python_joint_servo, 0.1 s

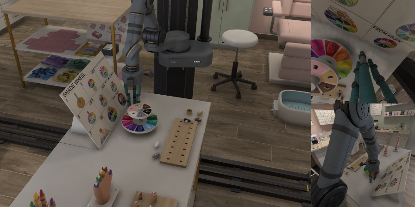R joints 57 -37 26 127 -8 31 10, 422 -230 54, 0 0 -100, -61 -79 0, 31. Torso joints 702. Base. Camera 1769 -139 985, -82 1 -57, 1 100 1
arm.servo_j([0.995, -0.653, 0.456, 2.219, -0.139, 0.544, 0.179])
arm.gripper.move(0.031)
torso.move(0.702)
base.move(0.000, 0.000, 0.000)

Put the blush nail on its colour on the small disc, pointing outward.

arm.servo_j([0.998, -0.656, 0.484, 2.231, -0.125, 0.493, 0.193])
